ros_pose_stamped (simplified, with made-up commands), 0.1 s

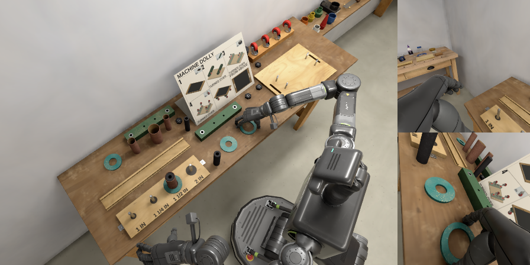R 414 -284 13, 2 1 -100, 90 43 2, 96, tips 15 -9 124, 23 102 126, 6 102 125, -10 40 66, -21 39 60. L 446 393 313, 54 -18 -82, -53 -83 -17, 96, tips 15 12 123, 21 -106 124, 4 -106 125, -13 -107 122, -28 -104 102. Base. Camera 270 393 1200, 26 -39 -89, -86 -51 -3
right_pose: {position: {x: 0.4140, y: -0.2842, z: 0.0132}, orientation: {x: 0.536, y: 0.844, z: 0.010, w: 0.007}}
right_gripper: {position: 0.0955}
right_thumb: {thumb_x: 0.0149, thumb_y: -0.0087, thumb_z: 0.1241}
right_index: {index_x: 0.0233, index_y: 0.1017, index_z: 0.1257}
right_middle: {middle_x: 0.0061, middle_y: 0.1020, middle_z: 0.1255}
right_ring: {ring_x: -0.0097, ring_y: 0.0400, ring_z: 0.0663}
right_little: {little_x: -0.0211, little_y: 0.0390, little_z: 0.0596}
left_pose: {position: {x: 0.4457, y: 0.3928, z: 0.3128}, orientation: {x: 0.908, y: -0.292, z: 0.300, w: 0.000}}
left_gripper: {position: 0.0960}
left_thumb: {thumb_x: 0.0150, thumb_y: 0.0120, thumb_z: 0.1231}
left_index: {index_x: 0.0211, index_y: -0.1057, index_z: 0.1242}
left_middle: {middle_x: 0.0040, middle_y: -0.1062, middle_z: 0.1253}
left_ring: {ring_x: -0.0125, ring_y: -0.1069, ring_z: 0.1215}
left_little: {little_x: -0.0281, little_y: -0.1044, little_z: 0.1022}
base: {forward: 0.0000, left: 0.0000, turn_left: 0.000}

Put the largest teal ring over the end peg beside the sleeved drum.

right_pose: {position: {x: 0.4139, y: -0.2847, z: 0.0123}, orientation: {x: 0.536, y: 0.844, z: 0.008, w: 0.007}}
right_gripper: {position: 0.0882}
right_thumb: {thumb_x: 0.0149, thumb_y: -0.0026, thumb_z: 0.1241}
right_index: {index_x: 0.0233, index_y: 0.0987, index_z: 0.1257}
right_middle: {middle_x: 0.0061, middle_y: 0.0971, middle_z: 0.1254}
right_ring: {ring_x: -0.0097, ring_y: 0.0401, ring_z: 0.0657}
right_little: {little_x: -0.0209, little_y: 0.0389, little_z: 0.0596}
left_pose: {position: {x: 0.4458, y: 0.3927, z: 0.3127}, orientation: {x: 0.908, y: -0.292, z: 0.300, w: 0.000}}
base: {forward: 0.0000, left: -0.0001, turn_left: 0.000}
